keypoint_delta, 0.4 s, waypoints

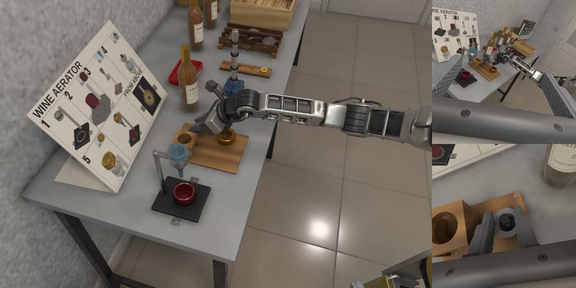R -69 741 729, -69 67 29, 39 0 92, 27. L 89 390 106, -21 7 97, 96 -19 22, 110. Base. Camera 785, -1 75 66, 100 1 0

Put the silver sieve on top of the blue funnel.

R499488499508500519494500483
